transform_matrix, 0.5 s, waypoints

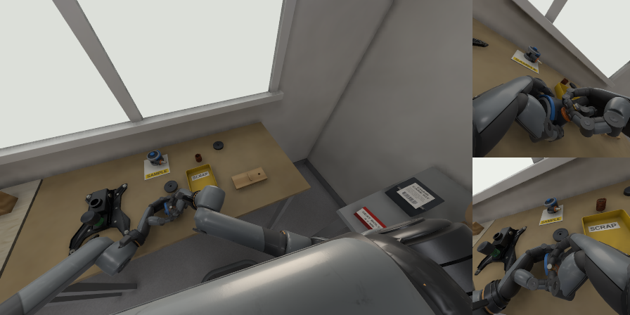R 400 160 72, -21 79 -58, 95 1 -32, 0, tips 16 33 108, 24 51 108, 6 45 63, -14 43 56. L 420 162 39, 20 -94 -28, -97 -22 6, 51, tips 15 -10 123, 27 -86 124, 6 -68 125, -15 -72 121. Base. Camera 119 -22 664, 60 -17 -78, -27 -96 0
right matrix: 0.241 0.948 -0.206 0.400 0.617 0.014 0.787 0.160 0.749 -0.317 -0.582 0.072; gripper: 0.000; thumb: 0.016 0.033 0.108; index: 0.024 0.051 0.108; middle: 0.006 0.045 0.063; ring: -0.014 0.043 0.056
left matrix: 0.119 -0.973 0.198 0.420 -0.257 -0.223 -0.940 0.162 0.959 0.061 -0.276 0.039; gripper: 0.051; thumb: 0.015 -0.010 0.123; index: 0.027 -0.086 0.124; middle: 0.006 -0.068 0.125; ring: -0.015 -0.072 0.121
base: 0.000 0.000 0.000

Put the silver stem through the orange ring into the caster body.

right matrix: 0.249 0.945 -0.211 0.401 0.622 0.011 0.783 0.161 0.743 -0.326 -0.585 0.071; thumb: 0.022 0.062 0.090; index: 0.023 0.030 0.089; ring: -0.013 0.043 0.056
left matrix: 0.120 -0.973 0.198 0.423 -0.256 -0.223 -0.941 0.164 0.959 0.062 -0.276 0.038; gripper: 0.036; thumb: 0.021 -0.037 0.119; index: 0.029 -0.072 0.124; middle: 0.006 -0.059 0.123; ring: -0.017 -0.070 0.120
